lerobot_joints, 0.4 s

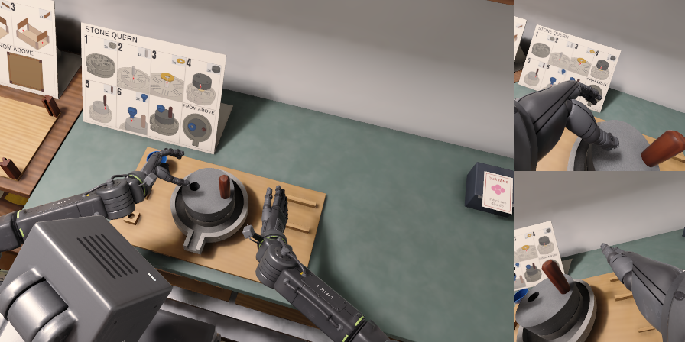R joints 29 49 -64 120 -6 -48 130, 491 -82 177, 34 72 -60, 90 -43 0, 25, tips 47 87 63, 23 120 81, 4 129 86, -15 122 82, -34 103 72. L joints 28 47 -55 115 -1 -47 127, 544 114 197, 43 -70 -57, -85 -53 0, 70, tips 12 2 105, 20 -80 106, 6 -80 106, -8 -34 54, -18 -33 49. Torso joints 854. Base. Camera -14 -215 1219, 50 13 -85, 28 -96 2
{"right_j1.pos": 28.8, "right_j2.pos": 48.8, "right_j3.pos": -64.2, "right_j4.pos": 120.2, "right_j5.pos": -6.0, "right_j6.pos": -47.7, "right_j7.pos": 129.5, "right_grip.pos": 31, "right_thumb_x.pos": 46.6, "right_thumb_y.pos": 87.1, "right_thumb_z.pos": 62.6, "right_index_x.pos": 22.5, "right_index_y.pos": 120.5, "right_index_z.pos": 81.2, "right_middle_x.pos": 3.5, "right_middle_y.pos": 128.7, "right_middle_z.pos": 85.9, "right_ring_x.pos": -14.8, "right_ring_y.pos": 121.7, "right_ring_z.pos": 81.7, "right_little_x.pos": -33.9, "right_little_y.pos": 102.8, "right_little_z.pos": 72.0, "left_j1.pos": 28.5, "left_j2.pos": 46.5, "left_j3.pos": -55.2, "left_j4.pos": 114.5, "left_j5.pos": -0.9, "left_j6.pos": -47.1, "left_j7.pos": 126.5, "left_grip.pos": 86, "left_thumb_x.pos": 12.5, "left_thumb_y.pos": 2.0, "left_thumb_z.pos": 104.6, "left_index_x.pos": 20.4, "left_index_y.pos": -80.3, "left_index_z.pos": 105.6, "left_middle_x.pos": 5.6, "left_middle_y.pos": -79.9, "left_middle_z.pos": 105.7, "left_ring_x.pos": -8.0, "left_ring_y.pos": -33.9, "left_ring_z.pos": 53.6, "left_little_x.pos": -17.5, "left_little_y.pos": -33.1, "left_little_z.pos": 48.7, "t1.pos": 854.2, "forward.pos": 0.0, "left.pos": 0.0, "turn_left.pos": 0.0}

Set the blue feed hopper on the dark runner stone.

{"right_j1.pos": 28.9, "right_j2.pos": 48.7, "right_j3.pos": -64.2, "right_j4.pos": 120.3, "right_j5.pos": -6.0, "right_j6.pos": -47.8, "right_j7.pos": 129.5, "right_grip.pos": 30, "right_thumb_x.pos": 46.7, "right_thumb_y.pos": 87.0, "right_thumb_z.pos": 62.6, "right_index_x.pos": 22.5, "right_index_y.pos": 120.4, "right_index_z.pos": 81.2, "right_middle_x.pos": 3.6, "right_middle_y.pos": 128.7, "right_middle_z.pos": 85.9, "right_ring_x.pos": -14.5, "right_ring_y.pos": 120.9, "right_ring_z.pos": 82.3, "right_little_x.pos": -33.9, "right_little_y.pos": 102.8, "right_little_z.pos": 71.9, "left_j1.pos": 20.7, "left_j2.pos": 49.7, "left_j3.pos": -47.6, "left_j4.pos": 105.6, "left_j5.pos": -9.5, "left_j6.pos": -43.7, "left_j7.pos": 138.1, "left_grip.pos": 89, "left_thumb_x.pos": 12.5, "left_thumb_y.pos": 3.0, "left_thumb_z.pos": 104.3, "left_index_x.pos": 20.3, "left_index_y.pos": -81.3, "left_index_z.pos": 105.6, "left_middle_x.pos": 5.5, "left_middle_y.pos": -81.6, "left_middle_z.pos": 105.7, "left_ring_x.pos": -8.1, "left_ring_y.pos": -33.9, "left_ring_z.pos": 55.1, "left_little_x.pos": -17.3, "left_little_y.pos": -33.1, "left_little_z.pos": 48.9, "t1.pos": 853.9, "forward.pos": 0.0, "left.pos": 0.0, "turn_left.pos": 0.0}
